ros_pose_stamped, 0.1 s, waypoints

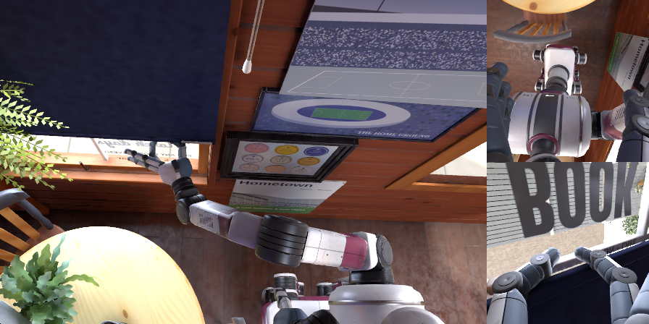R 668 -562 1114, 44 -90 -8, 90 44 1, 16, tips 0 -18 145, 23 103 129, 0 16 147, -23 103 129. L 386 -57 1384, 0 0 -100, 0 -100 0, 126, tips 0 76 145, 23 -74 147, 0 -74 147, -23 -74 147. Camera 545 -104 2163, -10 -36 -93, -99 -1 11
right_pose: {position: {x: 0.6685, y: -0.5621, z: 1.1143}, orientation: {x: 0.393, y: 0.621, z: -0.357, w: 0.578}}
right_gripper: {position: 0.0159}
right_thumb: {thumb_x: 0.0000, thumb_y: -0.0180, thumb_z: 0.1454}
right_index: {index_x: 0.0230, index_y: 0.1028, index_z: 0.1290}
right_middle: {middle_x: 0.0000, middle_y: 0.0156, middle_z: 0.1469}
right_ring: {ring_x: -0.0230, ring_y: 0.1028, ring_z: 0.1290}
left_pose: {position: {x: 0.3856, y: -0.0567, z: 1.3842}, orientation: {x: -1.000, y: 0.000, z: 0.000, w: 0.001}}
left_gripper: {position: 0.1261}
left_thumb: {thumb_x: 0.0000, thumb_y: 0.0757, thumb_z: 0.1449}
left_index: {index_x: 0.0230, index_y: -0.0741, index_z: 0.1465}
left_middle: {middle_x: 0.0000, middle_y: -0.0741, middle_z: 0.1465}
left_ring: {ring_x: -0.0230, ring_y: -0.0741, ring_z: 0.1465}

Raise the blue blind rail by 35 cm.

right_pose: {position: {x: 0.6685, y: -0.5619, z: 1.1925}, orientation: {x: 0.394, y: 0.630, z: -0.354, w: 0.568}}
right_gripper: {position: 0.0153}
right_thumb: {thumb_x: 0.0000, thumb_y: -0.0174, thumb_z: 0.1455}
right_index: {index_x: 0.0230, index_y: 0.1024, index_z: 0.1286}
right_middle: {middle_x: 0.0000, middle_y: 0.0157, middle_z: 0.1469}
right_ring: {ring_x: -0.0230, ring_y: 0.1024, ring_z: 0.1286}
left_pose: {position: {x: 0.3858, y: -0.0563, z: 1.3843}, orientation: {x: -1.000, y: 0.000, z: -0.001, w: 0.000}}
